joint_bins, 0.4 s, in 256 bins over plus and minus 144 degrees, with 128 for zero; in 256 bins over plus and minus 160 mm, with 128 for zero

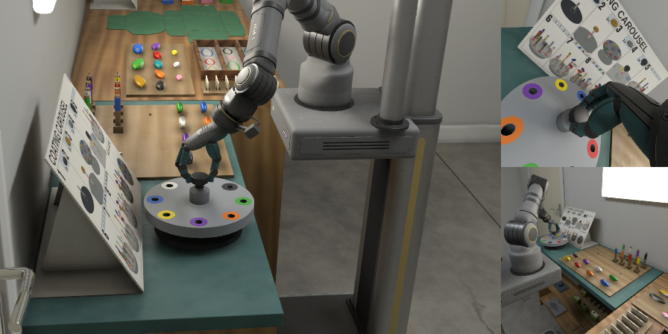R joints -36 43 31 89 -70 56 105, 404 398 116, 0 1 -100, 100 -7 0, 29, tips 12 17 104, 17 59 105, 3 57 105. Torso joints 582. Base. Camera 529 1759 785, -15 -89 -43, -99 14 5

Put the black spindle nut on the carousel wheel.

120 143 124 98 139 153 142 43 128 128 128 128 128 128 128 128 128 128 128 128 128
